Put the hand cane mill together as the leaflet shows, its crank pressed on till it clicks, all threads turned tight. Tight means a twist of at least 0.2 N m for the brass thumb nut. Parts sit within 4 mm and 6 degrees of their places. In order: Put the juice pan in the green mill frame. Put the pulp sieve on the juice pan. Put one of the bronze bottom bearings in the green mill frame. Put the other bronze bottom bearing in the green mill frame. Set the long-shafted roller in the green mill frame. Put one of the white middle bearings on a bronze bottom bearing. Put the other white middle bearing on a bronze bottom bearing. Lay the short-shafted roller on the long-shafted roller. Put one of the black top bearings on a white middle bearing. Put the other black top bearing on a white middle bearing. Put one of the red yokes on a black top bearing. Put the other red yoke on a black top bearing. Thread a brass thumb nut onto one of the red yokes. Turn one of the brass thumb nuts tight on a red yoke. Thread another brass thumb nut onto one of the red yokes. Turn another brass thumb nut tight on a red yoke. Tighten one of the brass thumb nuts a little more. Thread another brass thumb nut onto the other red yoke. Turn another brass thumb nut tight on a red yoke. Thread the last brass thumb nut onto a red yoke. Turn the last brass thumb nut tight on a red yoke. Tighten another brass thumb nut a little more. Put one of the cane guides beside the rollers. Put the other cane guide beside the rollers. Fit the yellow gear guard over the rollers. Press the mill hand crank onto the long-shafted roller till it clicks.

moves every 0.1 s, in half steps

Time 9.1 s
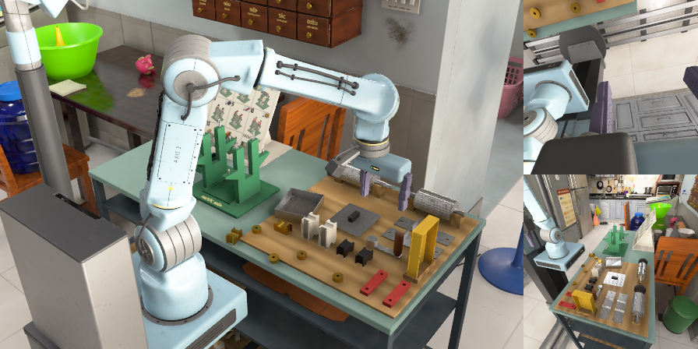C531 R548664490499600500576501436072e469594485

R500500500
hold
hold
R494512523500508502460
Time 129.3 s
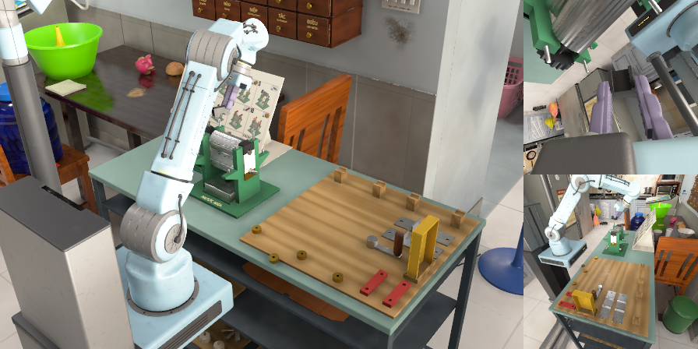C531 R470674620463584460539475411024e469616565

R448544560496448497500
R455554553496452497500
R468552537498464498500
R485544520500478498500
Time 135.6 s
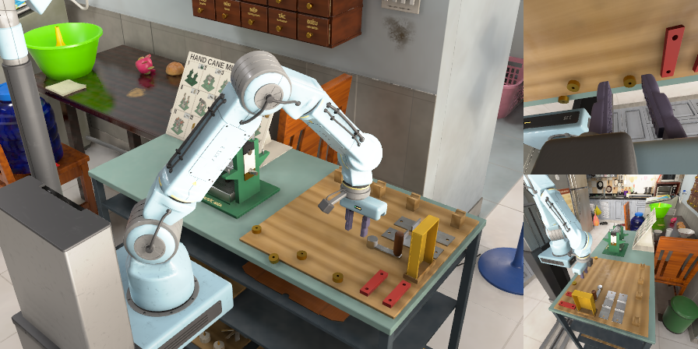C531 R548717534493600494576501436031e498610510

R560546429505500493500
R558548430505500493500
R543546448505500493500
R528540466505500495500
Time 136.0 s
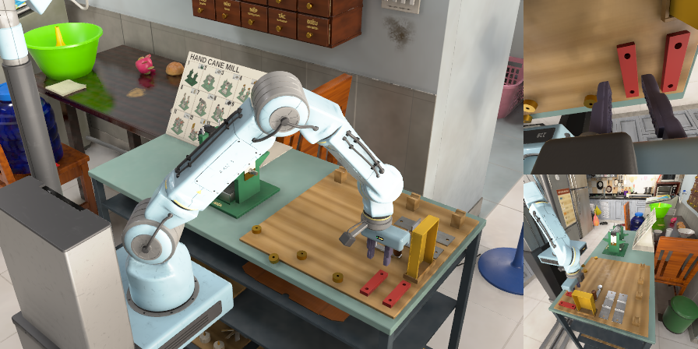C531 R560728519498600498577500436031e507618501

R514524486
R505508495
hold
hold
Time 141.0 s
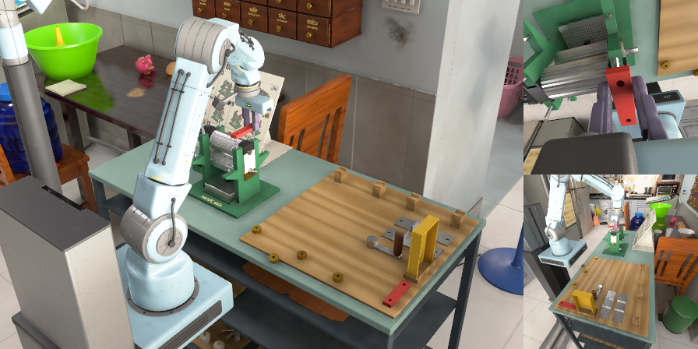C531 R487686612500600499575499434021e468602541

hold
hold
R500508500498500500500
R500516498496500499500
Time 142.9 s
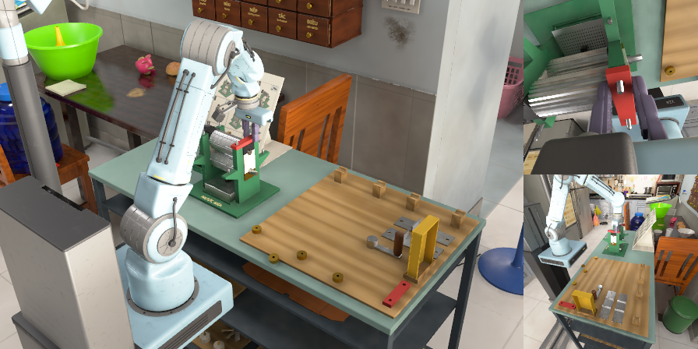C531 R486694612500600497575498434023e470604544

hold
hold
hold
R500488500
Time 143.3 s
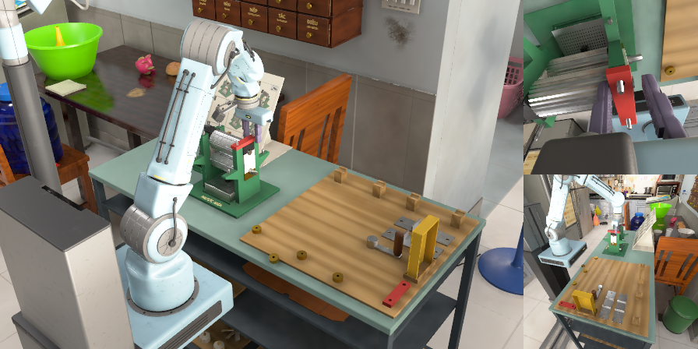C531 R486694612500600497575498434031e470604544

R498466500
R509454485
R531456460
R553472438
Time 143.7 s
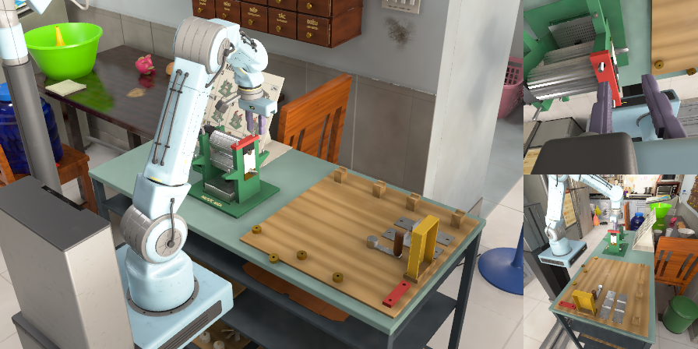C531 R491685607500600497575498434031e468601539

R561496423
R564514417
R567524416e511492457
R567528416e516496462
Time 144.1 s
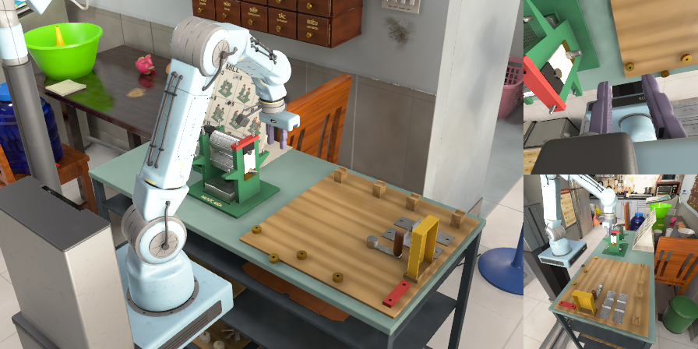C531 R505689589500600498575498434031e469598529

R564530419
R564532419500498500500
R564534419
R564536419
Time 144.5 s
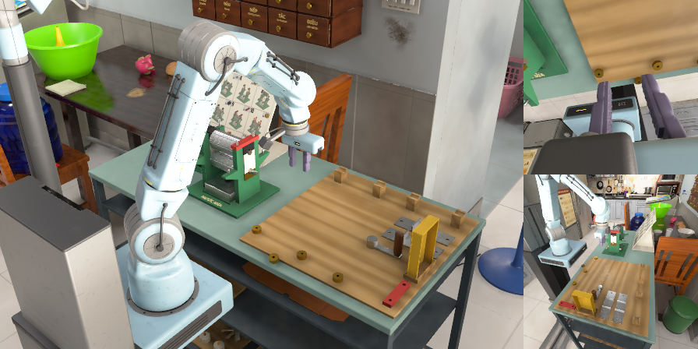C531 R518696571499600498576499435031e473598523

R564536419
R566536420
R566538420
R564540419
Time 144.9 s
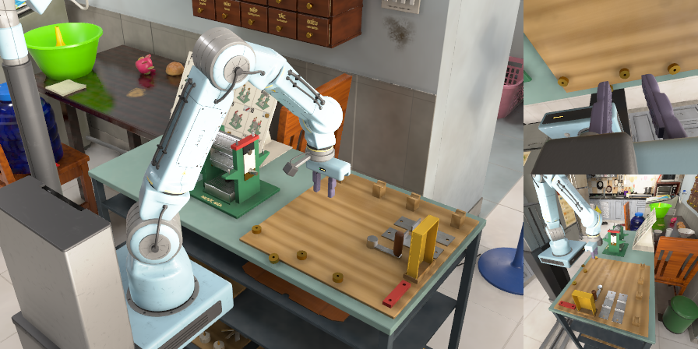C531 R532704554499600498576499435031e481601518

R561538423
R564538419
R564540421502500498500e551526460
R562542421
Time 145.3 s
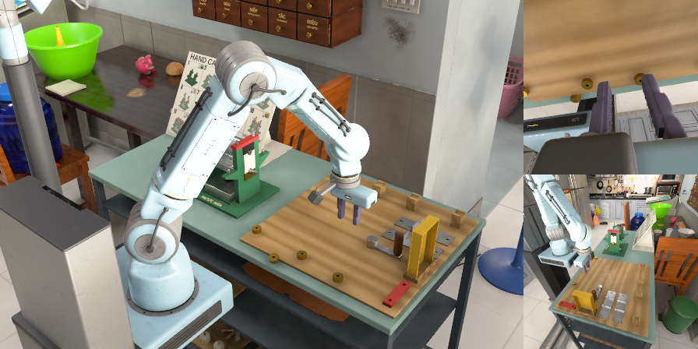C531 R544712539499600499576500435031e491606511

R562542421500500500500
R561540423
R562542421
R562542421
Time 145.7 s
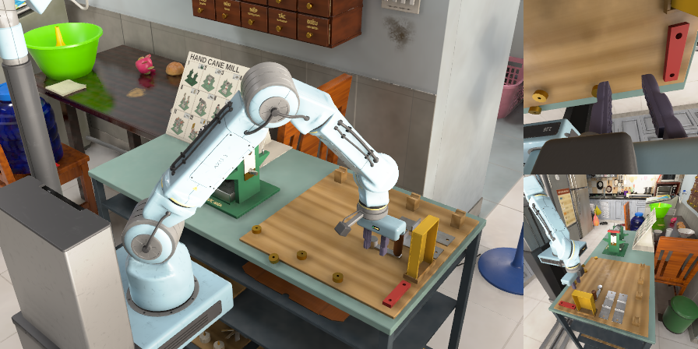C531 R559722519499600499576500435031e502613502

R561542425
R554538432
R544530444
R528518466
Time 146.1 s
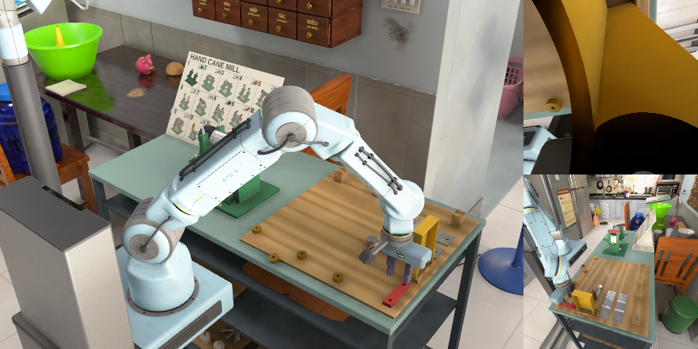C531 R570729506499600499576500435031e511622495

hold
hold
R500500502
R500500500502500500500
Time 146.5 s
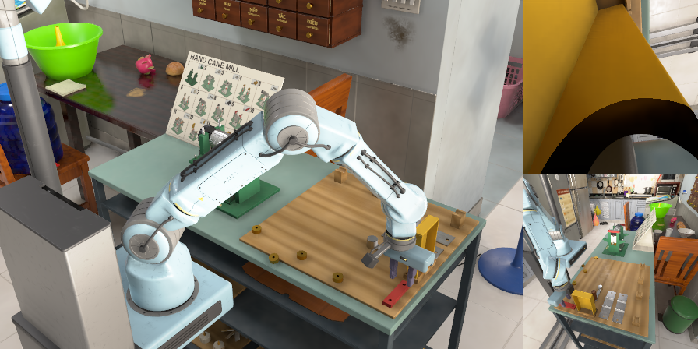C531 R570730505499600499576500435031e512623494

hold
hold
R500518502
R500534502
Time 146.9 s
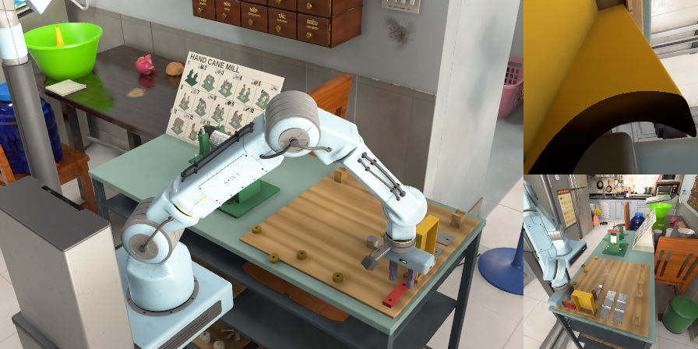C531 R570732505499600500576501435031e512624493

R502540500
R502532500
R502524498
R503516496
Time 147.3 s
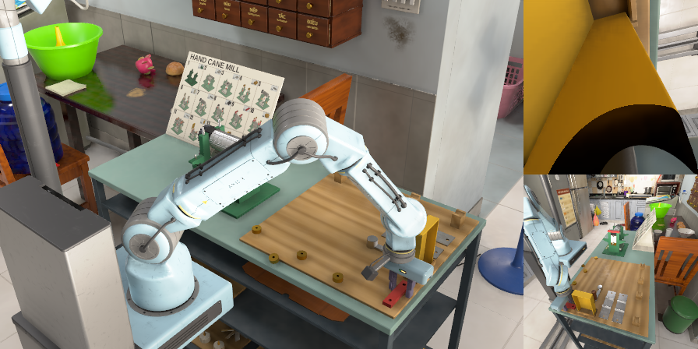C531 R571739505499600500576501435031e516628494

R500508498
R500504500
hold
hold
R500498500500500500469
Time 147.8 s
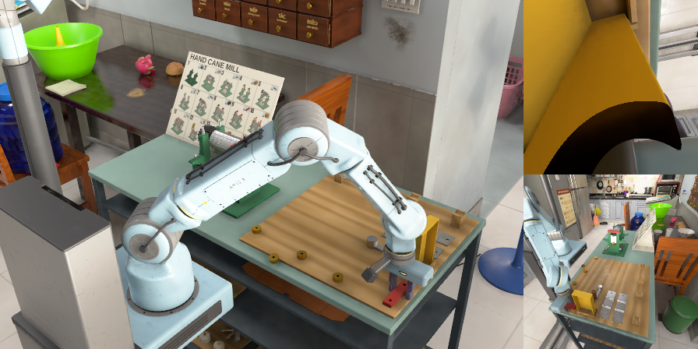C531 R571740505499600500576501435031e517629494

hold
hold
hold
hold
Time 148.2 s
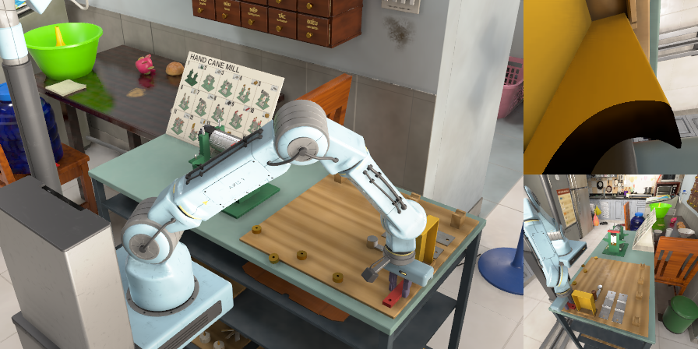C531 R571739505499600500576501435021e516629493

hold
R500498502
R490486509
R480470523
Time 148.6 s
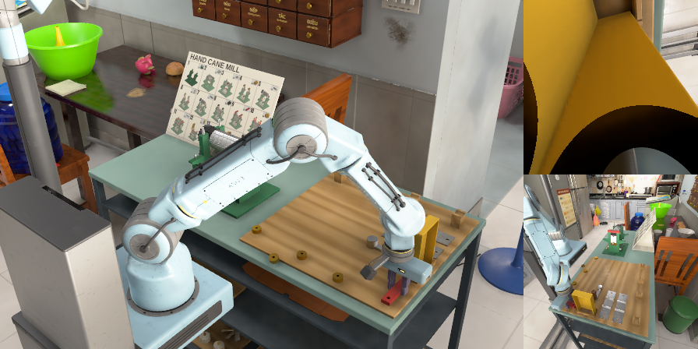C531 R570738505499600500576501435021e516628494

R460460546
R442458568
R431456576
R431454576e449452538
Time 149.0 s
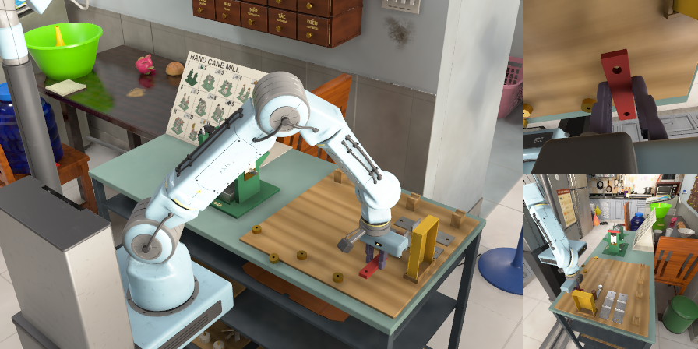C531 R557728520499600500576500435021e507618502

R431454576e448456534
R433454574
R433452576
R431450578
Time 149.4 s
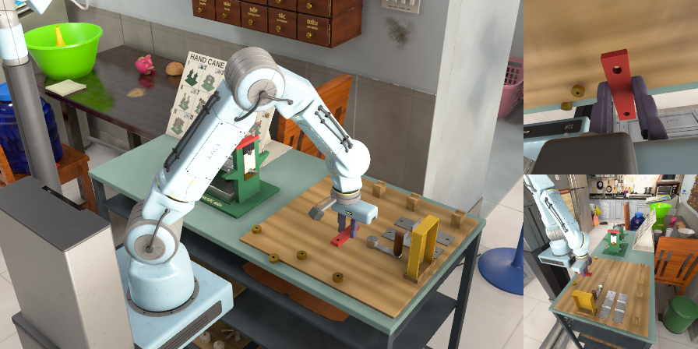C531 R542718537500600500576500435021e495608509

R433452576
R433452574
R433452576
R433452576
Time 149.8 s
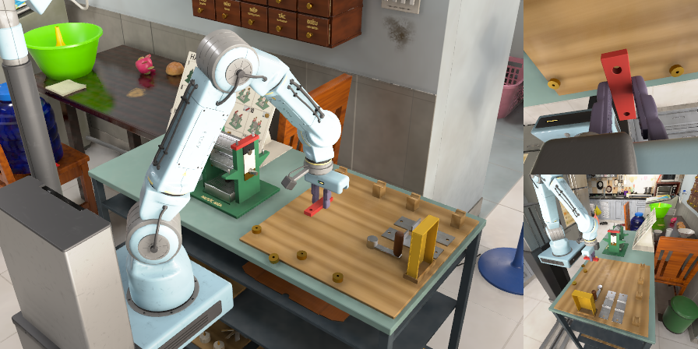C531 R528708553500600500576500435021e482601516

R433452574500502500500
R433454574
R432454578
R432456578
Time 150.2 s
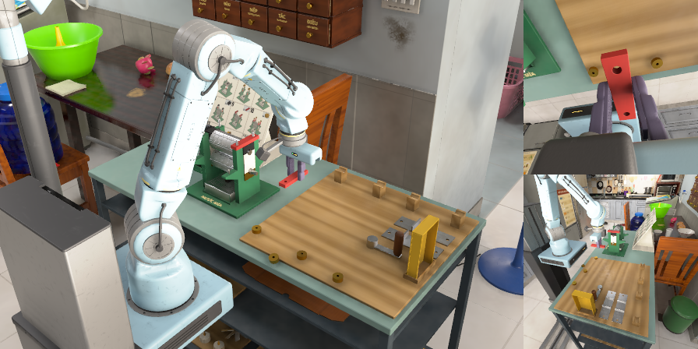C531 R513698570500600499575500434021e471597521

R431458576
R431460576
R432462578
R430464580
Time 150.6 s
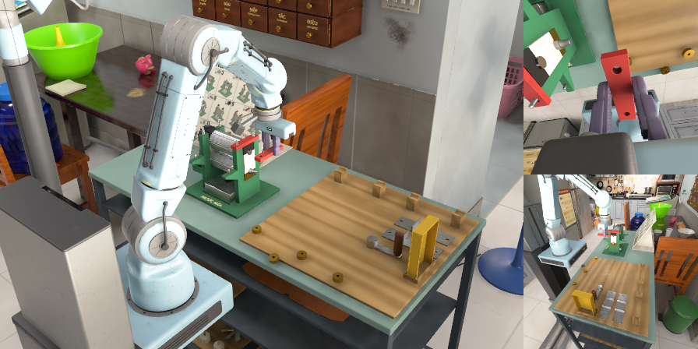C531 R498689587500600499575499434021e464596525

R428468579
R428472581e499506530
R428476579e504510535
R428480581
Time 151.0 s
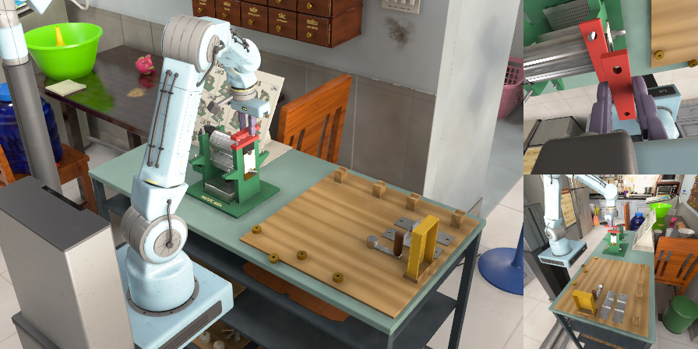C531 R483683605500600499575499434021e463597532

R426486581
R426494581
R426504583
R430514580
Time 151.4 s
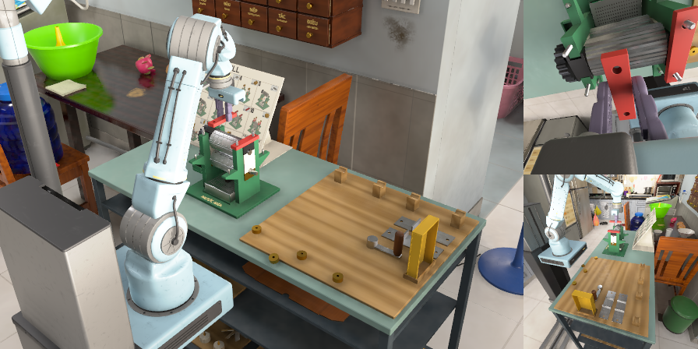C531 R467683623501600499576499435021e463602545

R443518564
R458518544
R480512523
hold
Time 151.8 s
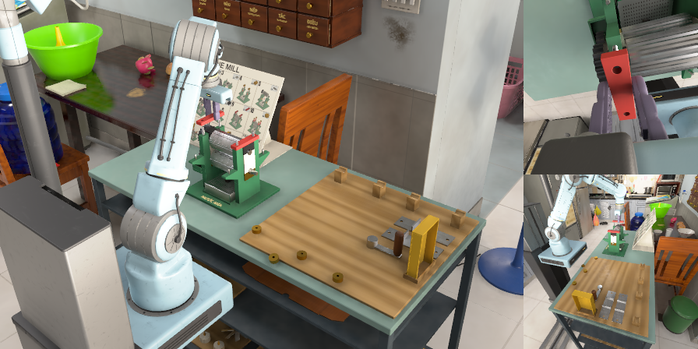C531 R459686631501600499576499435021e462607555

hold
R500498498
R500500500
R500508500498502500500
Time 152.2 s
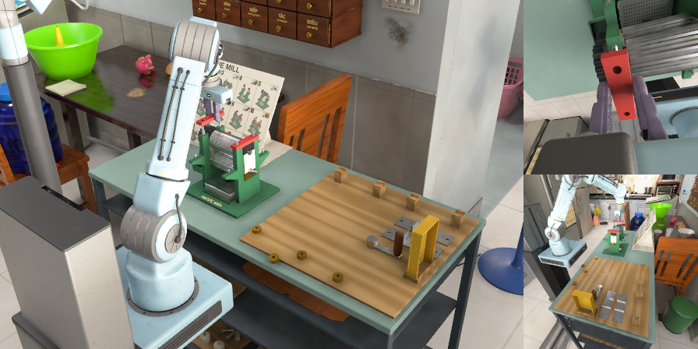C531 R459686631501600499575499434021e462607555

R500518500496500499500
R500520500
R500518500
R500518498
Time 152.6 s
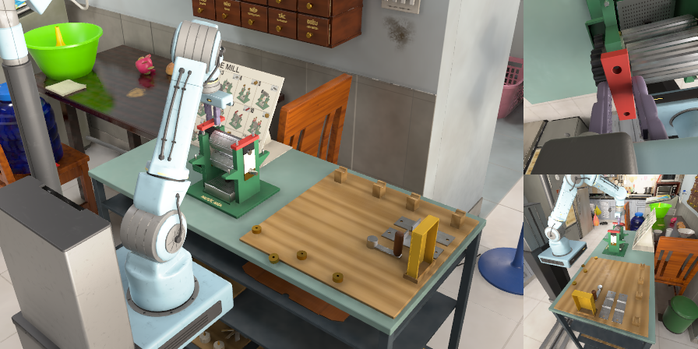C531 R459691631501600498576498435021e462608557

R500522500
R500514500
hold
hold
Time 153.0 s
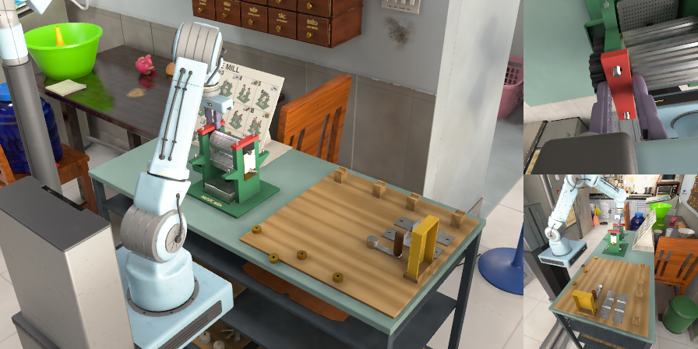C531 R459693631501600498576498435021e463609558

hold
R500500500500500500510
R500500500500500500507
hold
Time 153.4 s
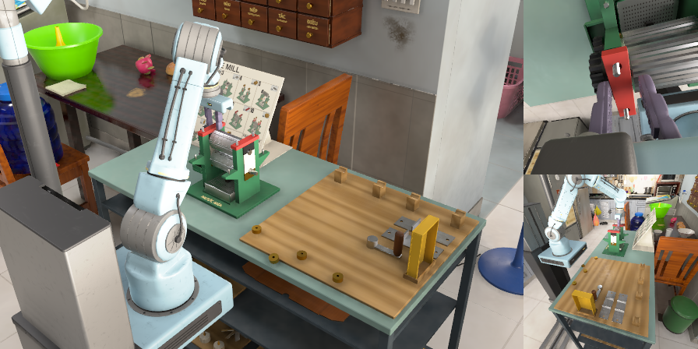C531 R459693631501600498576498435028e463609558

hold
hold
R498490502
R498478502
R498472502
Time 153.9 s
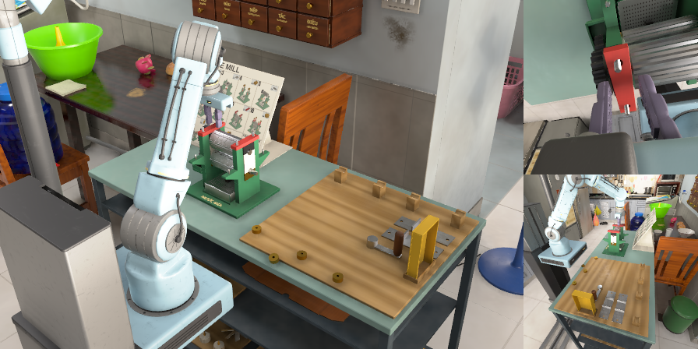C531 R459691631501600498576498435028e462608557

R500472500
R500482500
hold
hold
hold
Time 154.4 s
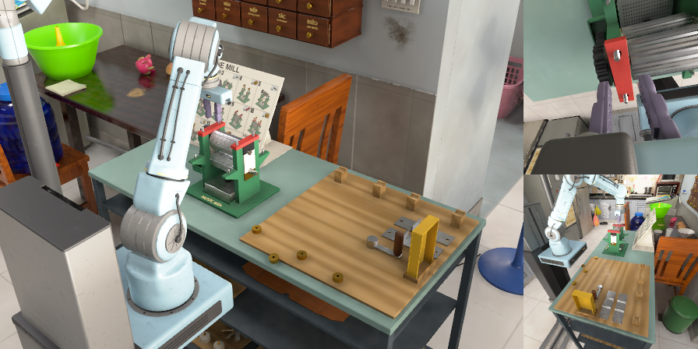C531 R459687631501600498576498435028e462607556

hold
B500502500
B500511500
B500525500
B500538500
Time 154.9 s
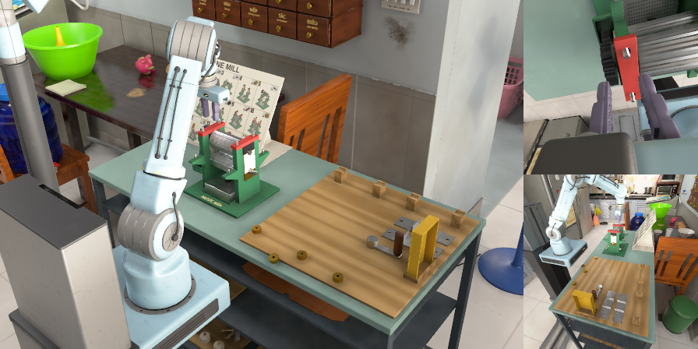C531 R456687634501600498576498435028e458607559

B500549500
B500555500
B500559500
B500559500
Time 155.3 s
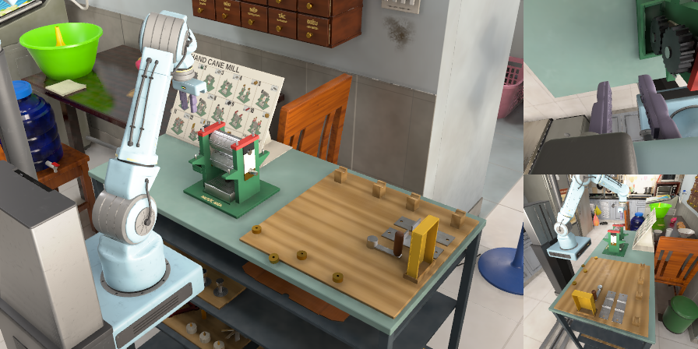C531 R440687647501600498576498435028e440607574

B500558500
B500553500
B500547500
B500536500
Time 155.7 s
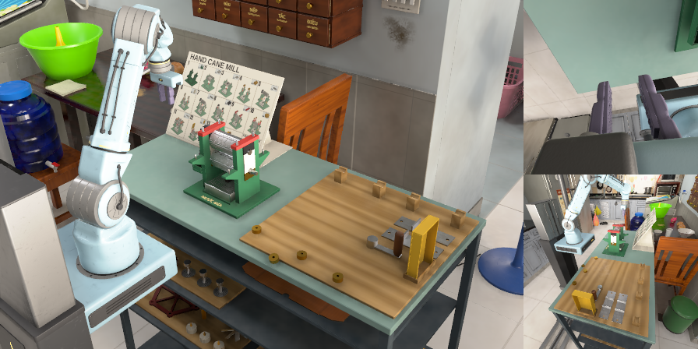C531 R419687665501600497576498435028e422607589

B500523500
B500510500
hold
hold
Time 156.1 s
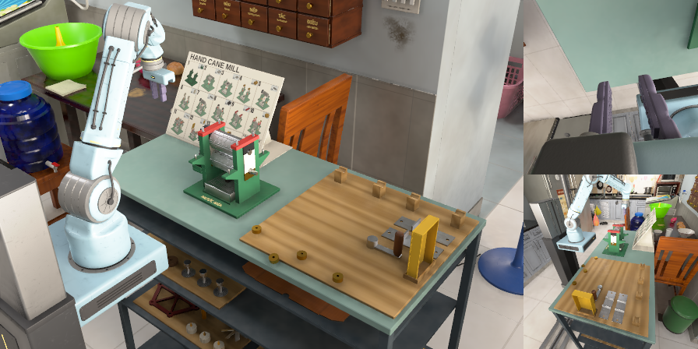C531 R415687669501600498576498435028e417607594

hold
hold
hold
R516506478500498500506
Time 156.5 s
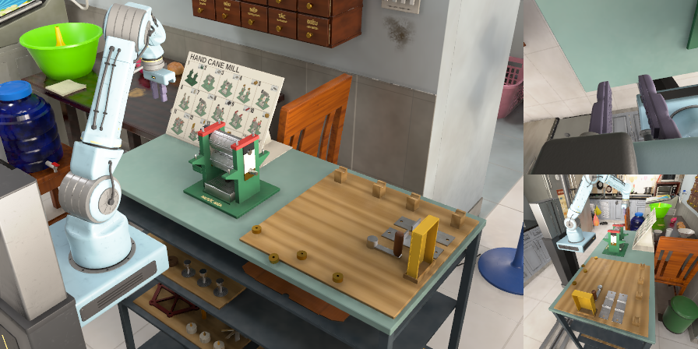C531 R415687668501600498576498435028e418607593

R534510453500496500500
R550506429500494500500
R558502416500492500500
R563496411500492500500
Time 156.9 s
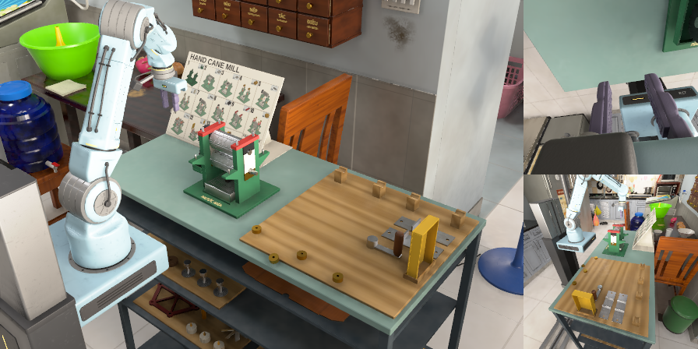C531 R426688652501600498579498439034e419602582

R566490409500492500500
R566486409500494500500
R564484409500494500500
R564486409500492500500
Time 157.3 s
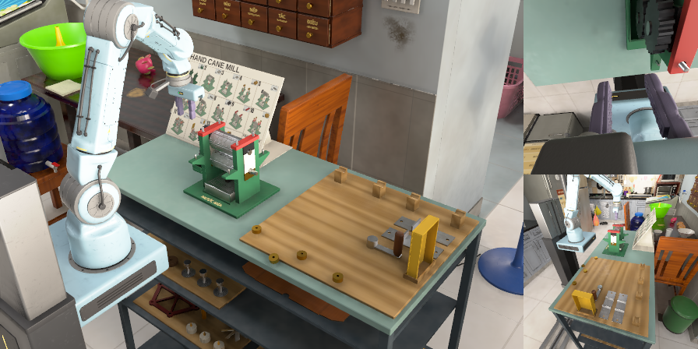C531 R438686635500600499581499442034e416596567

R563490411500492500500
R563494411498492500500
R566498407498492500500
R563504411500492500500
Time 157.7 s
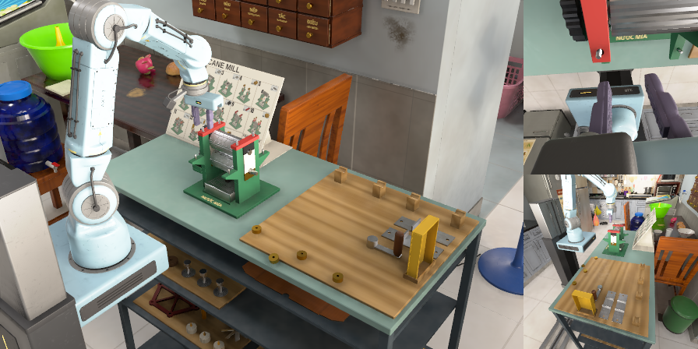C531 R454684613500600499585500448034e412593557

R565510411500492500500
R563522411500492500500
R563530413500492500500
R558542416498492500500
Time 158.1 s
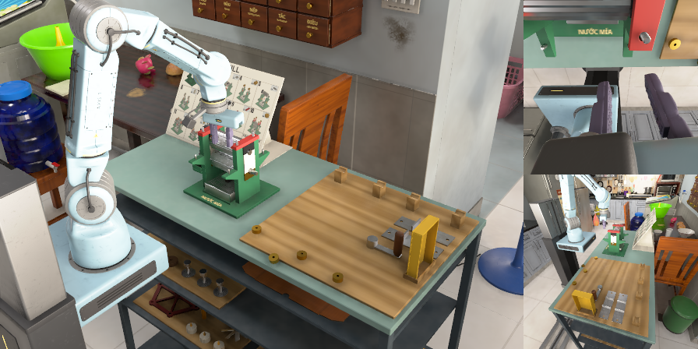C531 R467690593499600499588500453034e413593552

R556552420498492500500
R552564428500494500500e557514487
R549572433500494500500e567518485
R545582436500492500500
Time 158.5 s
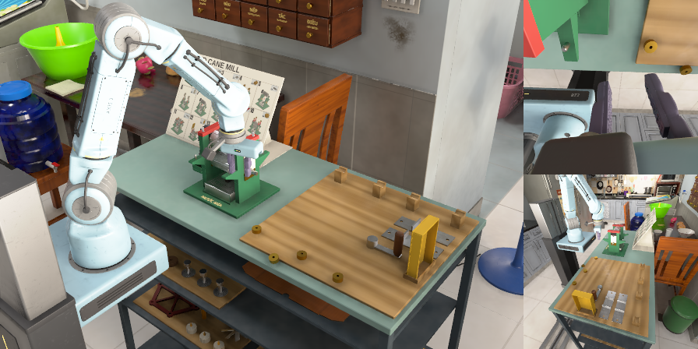C531 R477702579499600499591501458034e425596550

R540586444500492498500
R534588451500494498500
R529590456500492500500
R524578467500494500500
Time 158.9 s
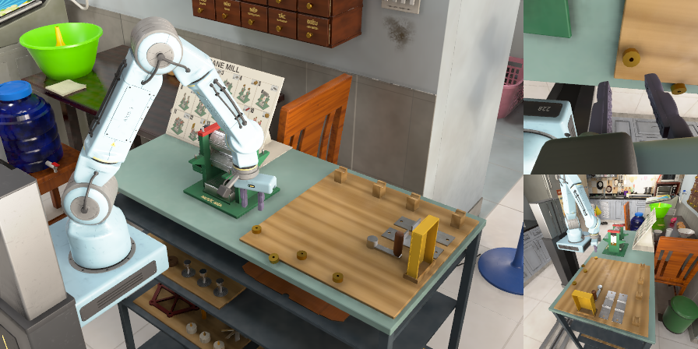C531 R485724567498600499593501464034e443604548

R516560478500496498500
R508532489
R503510496
hold
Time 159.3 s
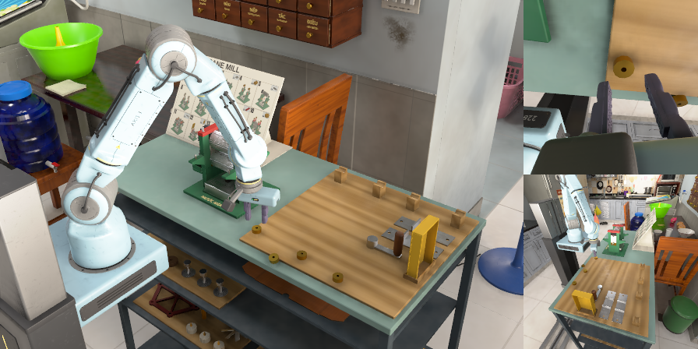C531 R487730565499600500594501465034e450608548

hold
R502516502
R502534502
R502538502
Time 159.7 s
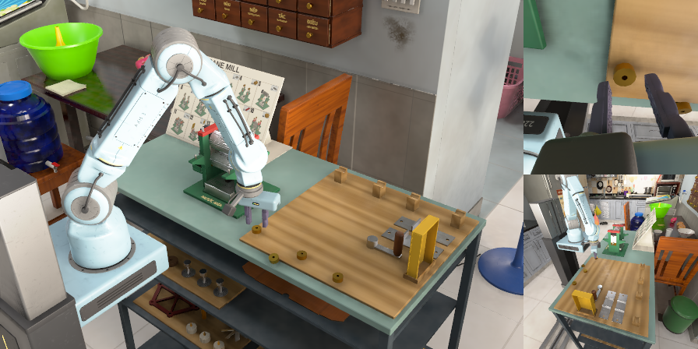C531 R487734565499600500594501465034e453610549

R502532500
R502524498
R504516499
R502508498
